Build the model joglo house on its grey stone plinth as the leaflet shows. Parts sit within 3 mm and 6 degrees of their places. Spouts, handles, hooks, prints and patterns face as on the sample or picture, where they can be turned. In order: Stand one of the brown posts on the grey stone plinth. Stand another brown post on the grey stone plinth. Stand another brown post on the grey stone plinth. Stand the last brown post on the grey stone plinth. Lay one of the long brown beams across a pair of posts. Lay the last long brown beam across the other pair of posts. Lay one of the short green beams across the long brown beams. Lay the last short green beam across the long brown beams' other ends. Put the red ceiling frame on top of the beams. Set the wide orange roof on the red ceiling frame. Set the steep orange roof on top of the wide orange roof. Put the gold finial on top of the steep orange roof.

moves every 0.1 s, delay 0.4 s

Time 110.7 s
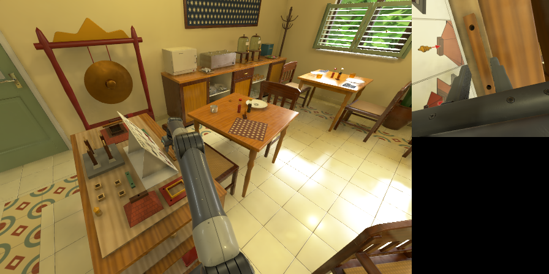C536 R449667440474594521579508561033e490588351

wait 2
R500504500
R499510501
R498514502
R497515502
R497513502
R498509502
R499504500
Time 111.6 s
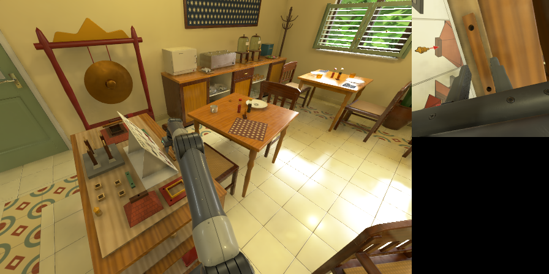C536 R449669441474594521579509561033e490590351

hold
hold
hold
R501499500500500500467
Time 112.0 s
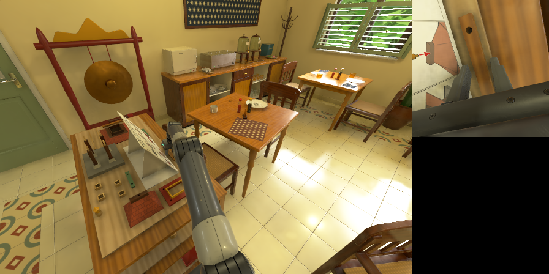C536 R447675442474594521579509561033e489595353

hold
hold
hold
hold
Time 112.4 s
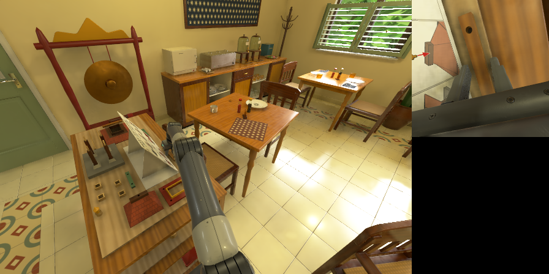C536 R447675442474594521579509561033e489595353

hold
R500492499
R500483498
R501470496
R503461494
R504455492
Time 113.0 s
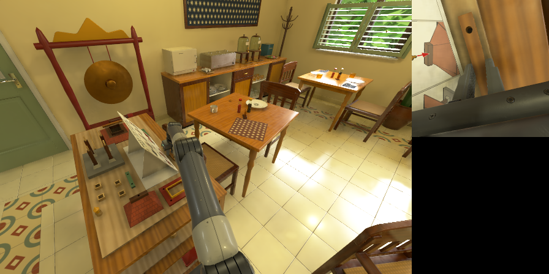C536 R447675442474594521579509561019e489595353

R505452490
R506451488
R506451488
R506451487
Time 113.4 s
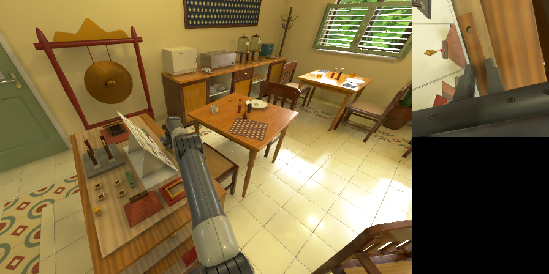C536 R447663441474594521579508561019e490588351

R506451486
R506452486
R506452487
R506452487
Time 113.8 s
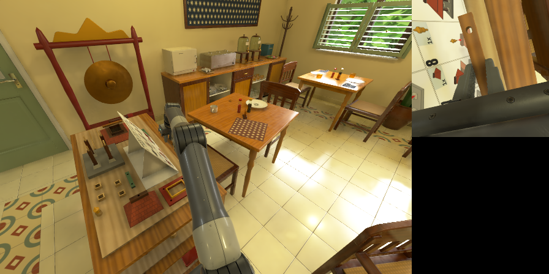C536 R450642436474594521579508561019e492575344

R506452486
R505457487
R505464489
R504479491
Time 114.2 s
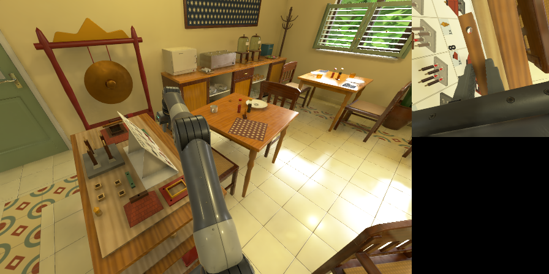C536 R452618430474594521579508561019e495563336

R503490494
hold
R501499498
hold
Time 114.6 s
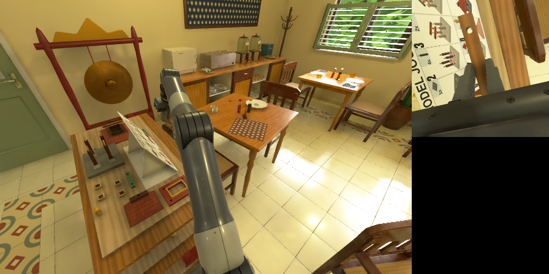C536 R454601425474594521579508561019e496559333

hold
B500501500
B500506500
B499517501
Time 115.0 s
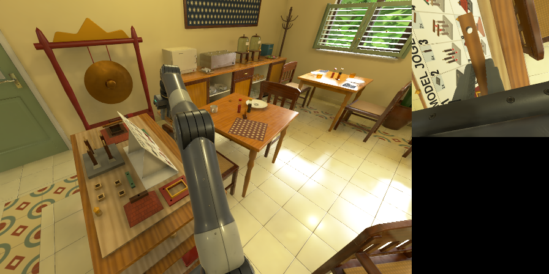C536 R455600424474594521579509561019e497558332

B498529502
B498540502
B498548503
B498555503
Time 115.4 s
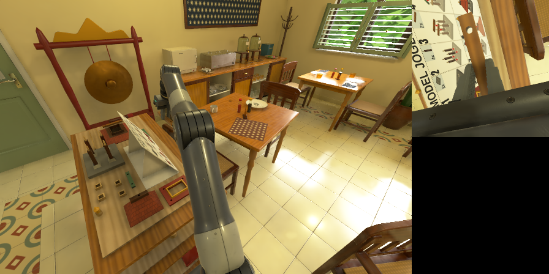C536 R455600423474594521579509561019e496558332

B497560503
B497564504
B497564504
B497562503
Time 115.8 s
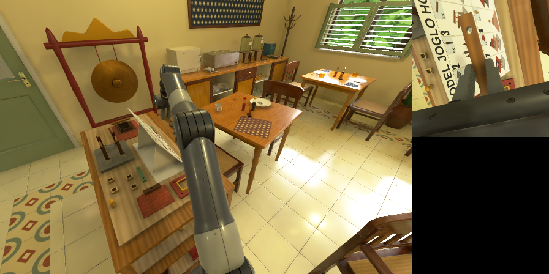C536 R455600423474594521579509561019e496558332

B497558503
B497550503
B498542503
B498533502
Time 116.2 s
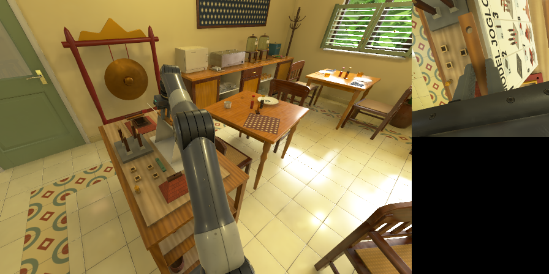C536 R455600424474594521579508561019e497558332

B499521501
B500510500
B500504498
B500504492
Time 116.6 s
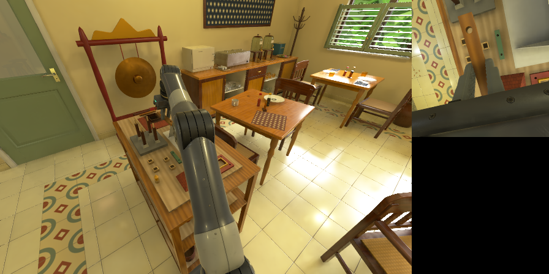C536 R455600424474594521579508561019e496558332

B500509485
B500515478
B500519472
B501522465
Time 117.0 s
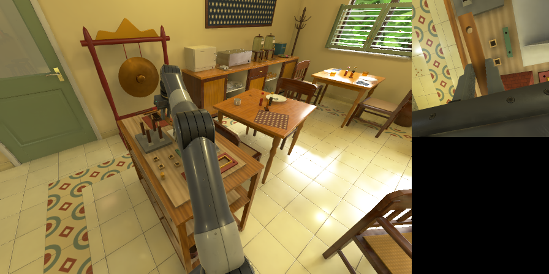C536 R455600424474594521579508561019e497558332

B501526459
B501530453
B502534447
B502536443
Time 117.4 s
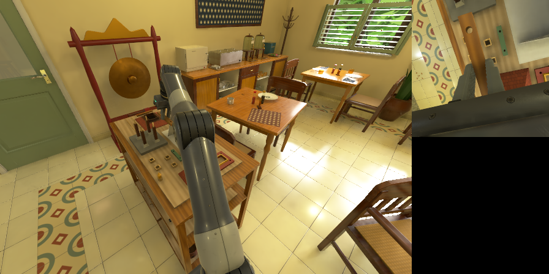C536 R455600424474594521579509561019e497558332

B502539438
B502542434
B503545429
B504546426
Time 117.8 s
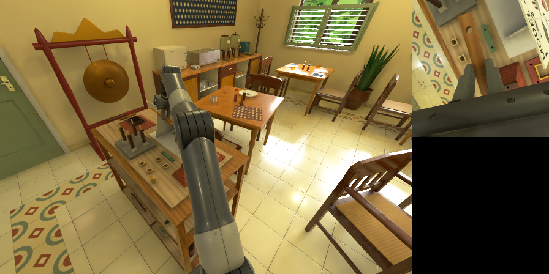C536 R455600424474594521579509561019e496558332

B504548424
B503550422
B503552418
B504552417
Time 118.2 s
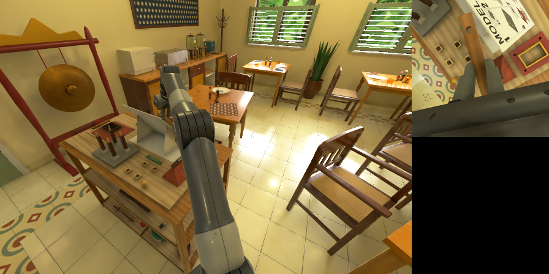C536 R455600424474594521579509561019e496558332

B505553416
B504552417
B504552417
B504552418
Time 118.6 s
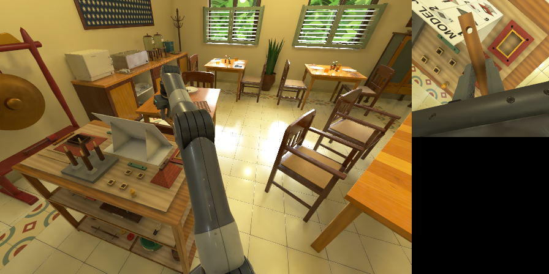C536 R455600424474594521579509561019e496558332

B504550421
B503549422
B503547426
B503546428
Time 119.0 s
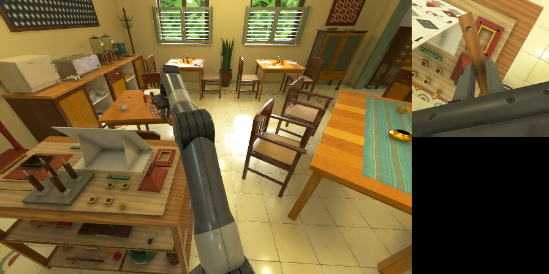C536 R455600424474594521579509561019e496558332

B503543432
B502540436
B502537441
B502534447
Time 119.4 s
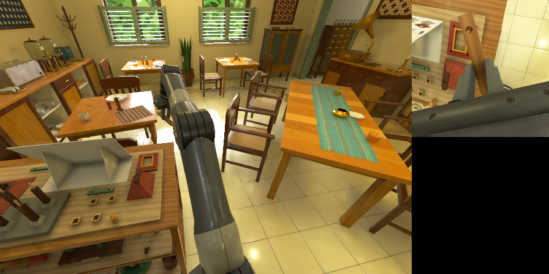C536 R455600424474594521579509561019e496558332

B502531452
B501527457
B500523463
B500518471
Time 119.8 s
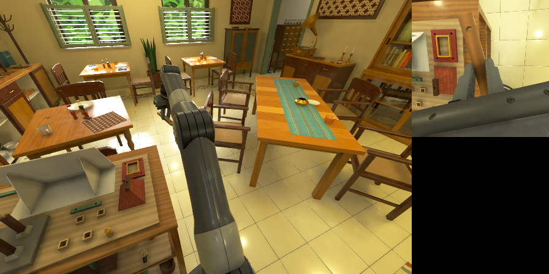C536 R455600424474594521579509561019e497558332

B501515477
B501510484
B500506490
B500503496
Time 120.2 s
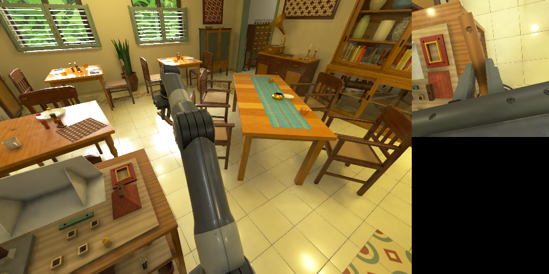C536 R455600424474594521579509561019e497558332

B500507500
B500515501
B501525500
B502534499
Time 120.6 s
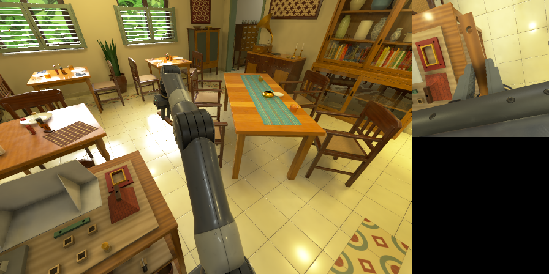C536 R455600424474594521579508561019e497558332

B502542500
B501550500
B502556500
B502561500
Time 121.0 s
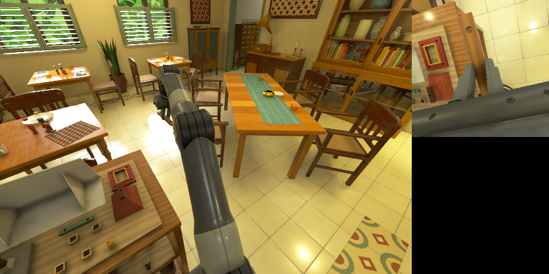C536 R455600423474594521579509561019e496558332

B503564500
B503567499
B503568499
B502568500
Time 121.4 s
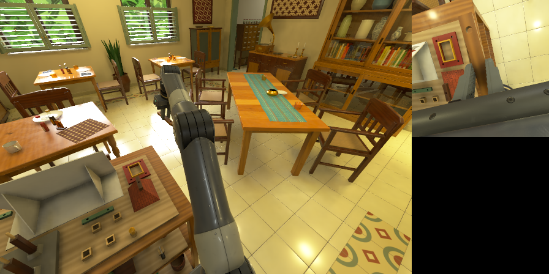C536 R455600424474594521579509561019e496558332

B502565500
B503563499
B503559499
B502552500
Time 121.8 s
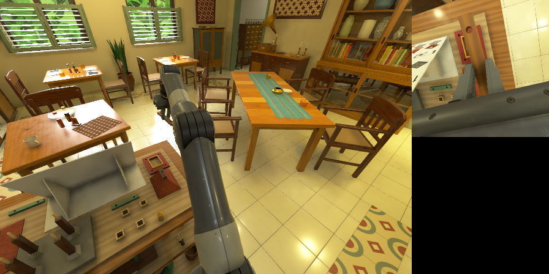C536 R455600424474594521579508561019e494558330

B501546500
B501537500
B501529500
B501520500
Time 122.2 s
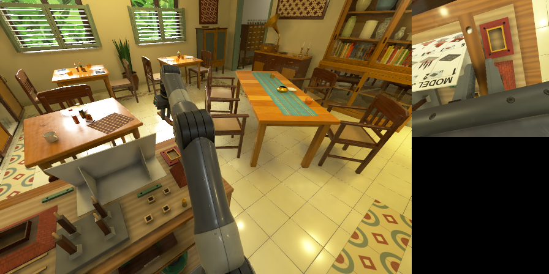C536 R455600424474594521579508561019e497558332

B501511500
hold
hold
hold
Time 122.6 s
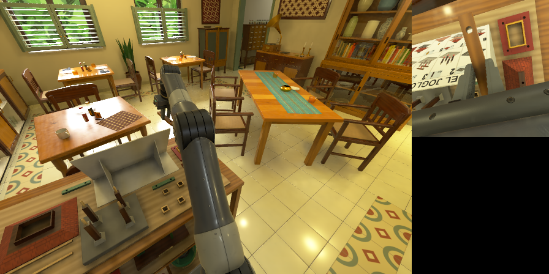C536 R455600424474594521579508561019e497558332

hold
hold
R497498493500498500500
R492498485500495500500
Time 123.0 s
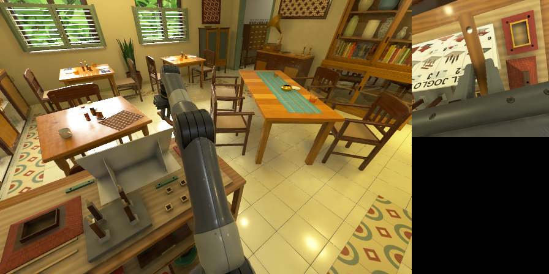C536 R455600424474594521579508561019e497558332

R485497474501491500500
R480496465501487500500
R477497460501484500500
R477499461501483500500
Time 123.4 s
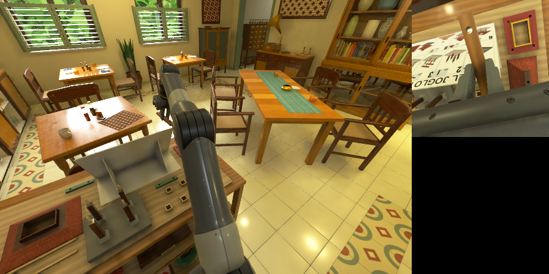C536 R454600422473594520578509562019e497557331

R478500462501482500500
R479501464501482500500
R480502466501482500500
R481503466500482500500
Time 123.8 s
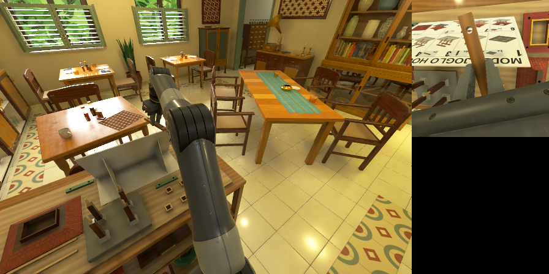C536 R443599405469594515561507579019e495548319

R482504467500481500500
R483505468501482500500
R483507469501482500500
R483508469501482500500
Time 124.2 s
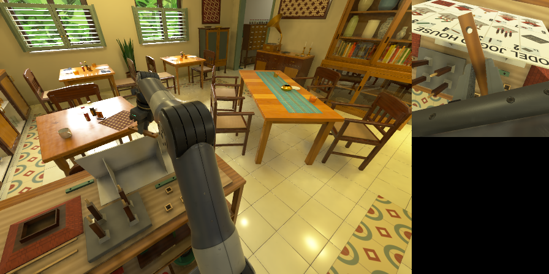C536 R435600392467594509540505592019e495545313

R484510471501482500500
R484512471501482500500
R484514471501483501500
R484516470500482501500
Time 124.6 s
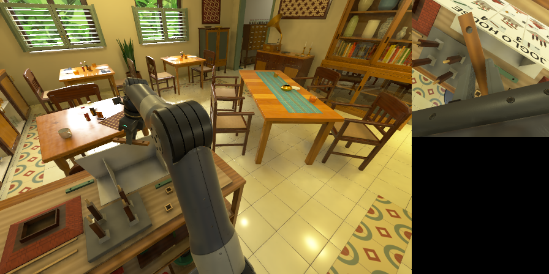C536 R425604376466594500509504600019e493542307

R484519470500482500500
R484521470501482500500
R483523468501482500500
R483525467501482500500
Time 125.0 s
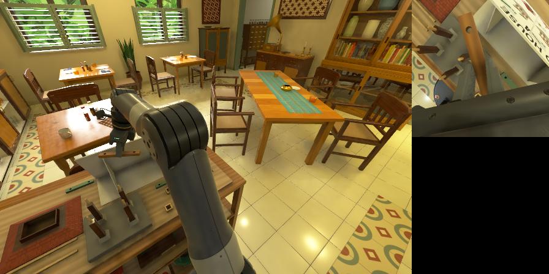C536 R418610363467594491481502598019e490542304

R484526470501485500500
R486525474501488500500
R492519483500492500500
R497512492500496500500
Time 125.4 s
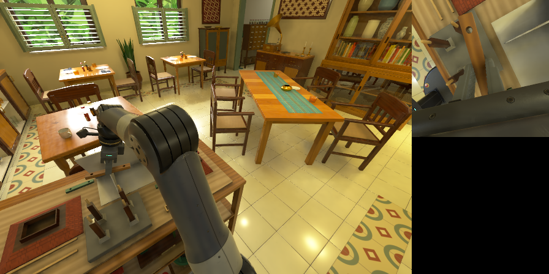C536 R410620351470594485458501591019e486542303

R500505498
hold
hold
hold
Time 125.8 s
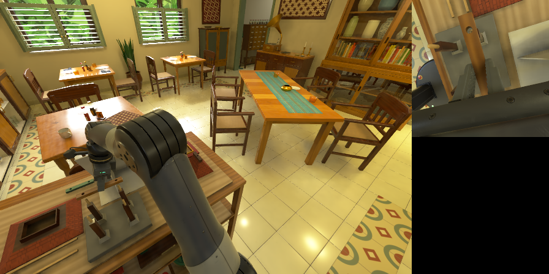C536 R405629342474595481444501583019e481544302

hold
hold
R502499501
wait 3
R502503500
